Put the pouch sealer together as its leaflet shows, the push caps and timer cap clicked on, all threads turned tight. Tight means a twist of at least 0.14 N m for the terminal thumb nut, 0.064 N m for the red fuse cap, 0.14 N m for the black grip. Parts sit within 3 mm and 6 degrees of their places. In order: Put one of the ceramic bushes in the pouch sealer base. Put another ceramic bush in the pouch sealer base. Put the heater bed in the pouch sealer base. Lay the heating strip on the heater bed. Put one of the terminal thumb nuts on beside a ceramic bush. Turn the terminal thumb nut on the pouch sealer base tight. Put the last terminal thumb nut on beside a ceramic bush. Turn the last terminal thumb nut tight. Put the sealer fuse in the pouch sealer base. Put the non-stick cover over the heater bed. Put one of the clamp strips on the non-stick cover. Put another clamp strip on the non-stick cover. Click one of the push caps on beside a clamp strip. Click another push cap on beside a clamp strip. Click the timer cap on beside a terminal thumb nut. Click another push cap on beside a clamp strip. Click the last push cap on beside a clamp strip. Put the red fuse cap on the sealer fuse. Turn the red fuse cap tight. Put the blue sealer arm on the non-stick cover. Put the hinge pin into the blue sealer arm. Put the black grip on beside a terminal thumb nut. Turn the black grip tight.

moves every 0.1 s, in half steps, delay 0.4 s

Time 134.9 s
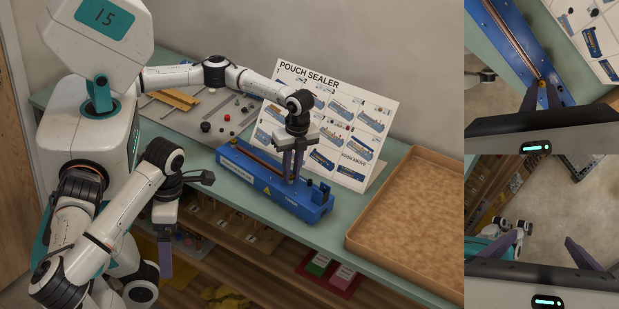C539 R467744470500600500500500400128e424712420 L547788582500600500597500525020e491728631

L500500500500604500500
L500500500500604500500
L500500500500606500500
L500500500500606500500
L500500500500598500500
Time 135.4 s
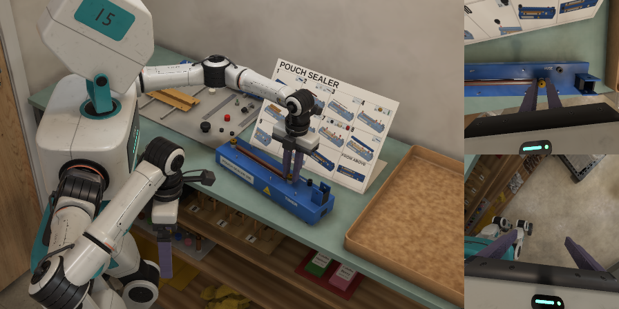C539 R467744470500600500500500400128e424712420 L547788582500600500573500432020e491728631

L500500500500560500500
L500500500500522500500
hold
hold
L500500500500498500510
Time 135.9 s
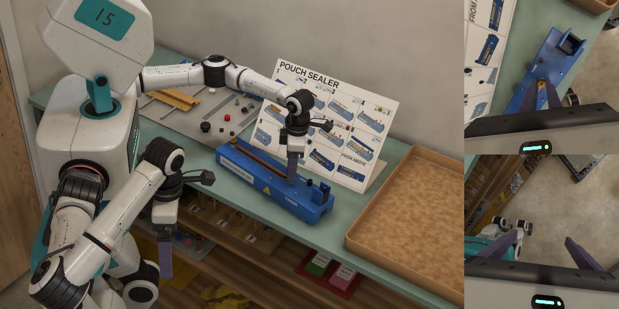C539 R467744470500600500500500400128e424712420 L547788582500600500484500401020e491728631

L500500500500500500508
L500500500500500500500
hold
hold
hold
L500500500500492500500
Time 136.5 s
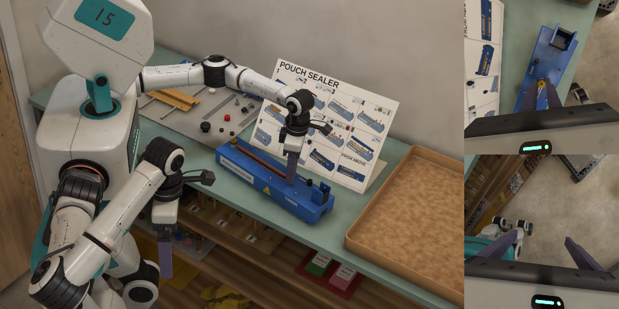C539 R467744470500600500500500400128e424712420 L547788582500600500474500403020e491728631

L500500500500454500500
L500500500500414500500
L500500500500396500500
L500500500500394500500
L500500500500394500500
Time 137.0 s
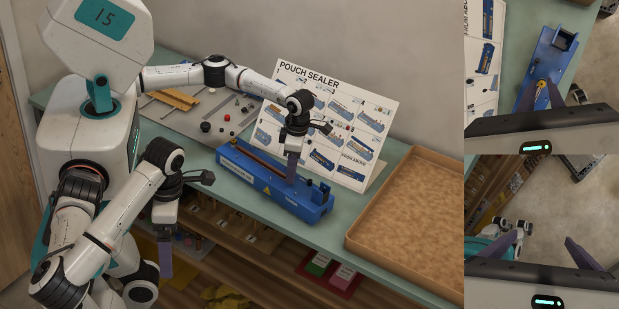C539 R467744470500600500500500400128e424712420 L547788582500600500482500402028e491728631

L500500500500392500500
L500500500500392500500
L500500500498392499500
L500500500498392499500
L500500500500394500500
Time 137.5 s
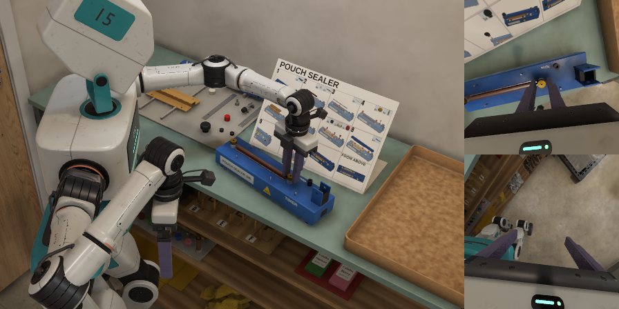C539 R467744470500600500500500400128e424712420 L547788582500600500571500430028e491728631

L500500500500394500500
L500500500500392500500
L500500500500392500500
L500500500500392500500
L500500500500392500500
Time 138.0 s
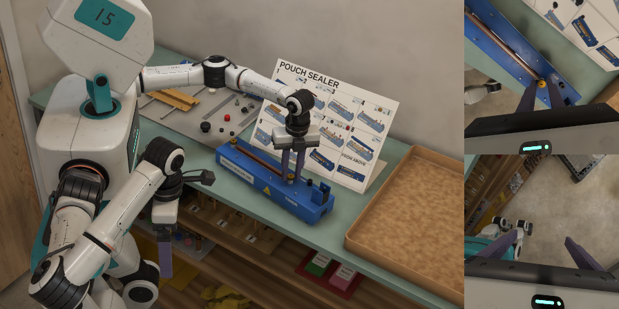C539 R467744470500600500500500400128e424712420 L547788582500600500597500525028e491728631

L500500500500394500500
L500500500500394500500
L500500500500392500500
L500500500500392500500
L500500500500392500500
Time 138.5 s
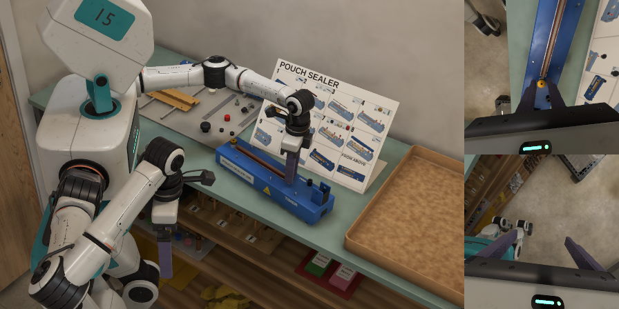C539 R467744470500600500500500400128e424712420 L547788582500600500529500596028e491729631

L500500500500394500500
L500500500500394500500
L500500500500392500500
L500500500500400500500
L500500500500438500500
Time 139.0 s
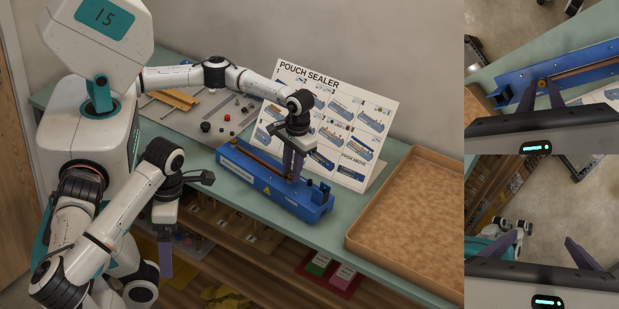C539 R467744470500600500500500400128e424712420 L547788582500600500433500574028e491729631

hold
hold
hold
L500500500500500500485
hold
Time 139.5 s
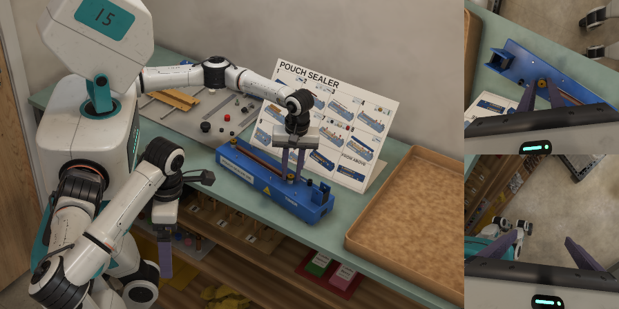C539 R467744470500600500500500400128e424712420 L547788582501600500400501505028e491729631

hold
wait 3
L500500500500522500500
L500500500500564500500
L500500500500592500500
L500500500500598500500
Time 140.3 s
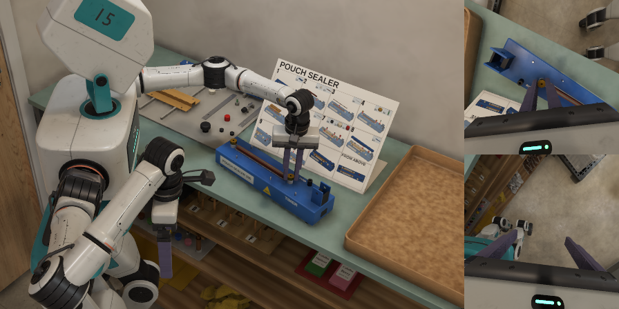C539 R467744470500600500500500400128e424712420 L547788582500600500400500505020e491729631

L500500500500600500500
L500500500500600500500
L500500500500600500500
L500500500500600500500
L500500500500600500500
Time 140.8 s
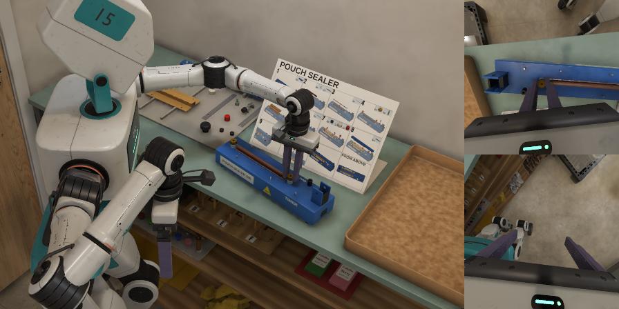C539 R467744470500600500500500400128e424712420 L547788582500600500420500561020e491729631

L500500500500600500500
L500500500501600498500
L500500500501600498500
L500500500500600500500
L500500500500600500500
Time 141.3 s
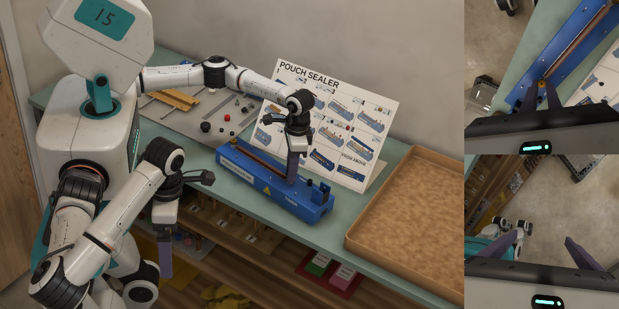C539 R467744470500600500500500400128e424712420 L547788582500600500504500600020e491729631

L500500500500600500500
L500500500500600500500
L500500500500600500500
L500500500500600500500
L500500500500600500500
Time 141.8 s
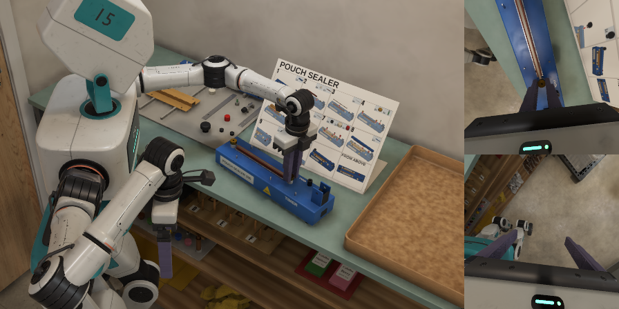C539 R467744470500600500500500400128e424712420 L547788582500600500584500555020e491729631

L500500500500600500500
L500500500500600500500
L500500500500600500500
L500500500500600500500
L500500500500602500500
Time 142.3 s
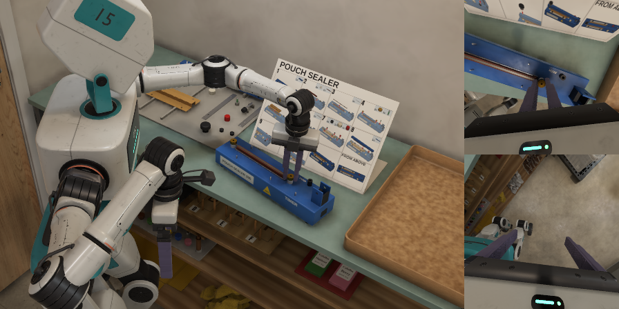C539 R467744470500600500500500400128e424712420 L547788582500600500593500463020e491728631

L500500500500578500500
L500500500500536500500
L500500500500510500500
hold
hold
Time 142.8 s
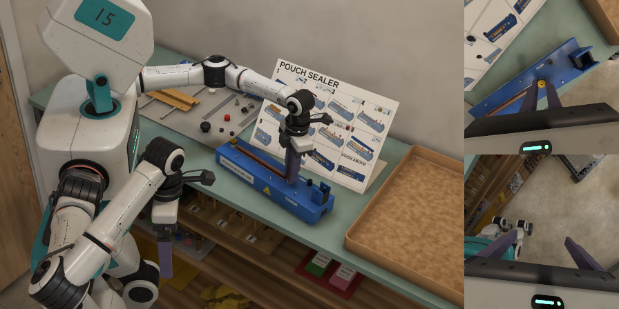C539 R467744470500600500500500400128e424712420 L547788582500600500523500403020e491728631

L500500500500500500510
L500500500500500500508
hold
hold
hold
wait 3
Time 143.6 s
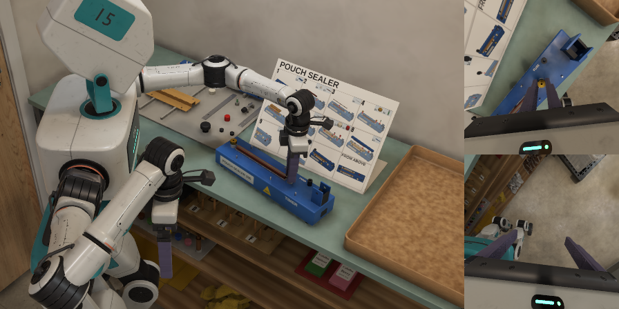C539 R467744470500600500500500400128e424712420 L547788582500600500508500400020e491728631

L500488500
L497474503
L483470524500496500500
L467474551500492500500
L454488574500488500500
L445500586500488500500
L441506591499486502500
